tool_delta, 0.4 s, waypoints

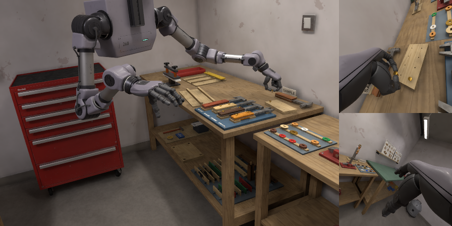R -31 330 892, 52 83 -22, 70 -56 -45, 96, tips 15 -12 123, 26 105 124, 5 106 125, -16 106 122, -40 102 103. L 561 526 1557, 0 100 0, -90 0 44, 2, tips 15 -34 108, 22 -56 109, 5 -45 62, -12 -42 56, -28 -40 51. Base. Camera 606, -3 36 93, 100 8 0

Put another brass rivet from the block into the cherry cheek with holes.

R501499500501500500500 L499501500500500499499t501495498i500505498m500500500r500500500l500500500 B410523448
